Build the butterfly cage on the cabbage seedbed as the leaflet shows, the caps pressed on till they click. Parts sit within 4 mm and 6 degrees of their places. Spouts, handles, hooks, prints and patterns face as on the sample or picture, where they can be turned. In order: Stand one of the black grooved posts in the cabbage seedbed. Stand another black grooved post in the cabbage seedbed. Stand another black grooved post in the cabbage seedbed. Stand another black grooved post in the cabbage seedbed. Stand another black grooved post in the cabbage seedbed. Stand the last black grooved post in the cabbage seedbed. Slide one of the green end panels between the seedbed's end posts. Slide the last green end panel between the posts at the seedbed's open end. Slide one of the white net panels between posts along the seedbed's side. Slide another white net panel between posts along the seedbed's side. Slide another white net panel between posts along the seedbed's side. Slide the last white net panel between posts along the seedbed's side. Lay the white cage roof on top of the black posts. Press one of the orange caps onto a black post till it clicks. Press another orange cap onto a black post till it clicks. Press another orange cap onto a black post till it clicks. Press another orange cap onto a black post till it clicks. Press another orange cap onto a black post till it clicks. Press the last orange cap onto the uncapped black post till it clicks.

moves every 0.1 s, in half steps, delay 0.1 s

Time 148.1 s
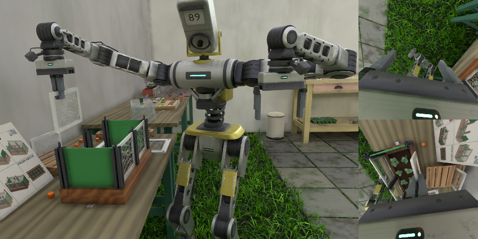C513 R396526461500600500401500514004e416489528 L570542419500600500400500500110e631507451

R516522479
R506514495
R503506497
hold
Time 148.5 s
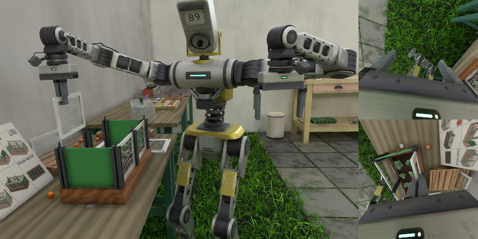C513 R402530455500600500401500512004e418490524 L570542419500600500400500500110e631507451

hold
hold
R499510501500498500500
R499518501
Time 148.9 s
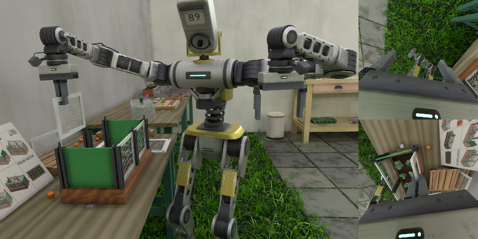C513 R402530455500600500401501512004e418490524 L570542419500600500400500500110e631507451

R499524501
R500522500
R500520500
R500518500
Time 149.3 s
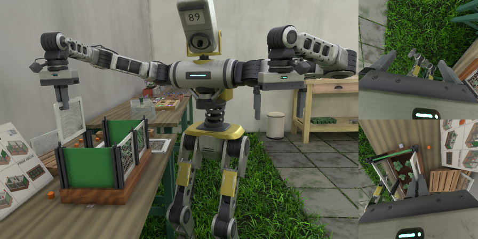C513 R402535455501600500401501512004e417492524 L570542419500600500400500500110e631507451

R501518501
R500516500
R500510500
hold
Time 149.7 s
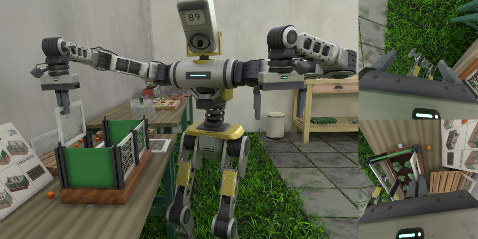C513 R402538455500600500401501512004e416494525 L570542419500600500400500500110e631507451

hold
hold
R500514500
R500528500
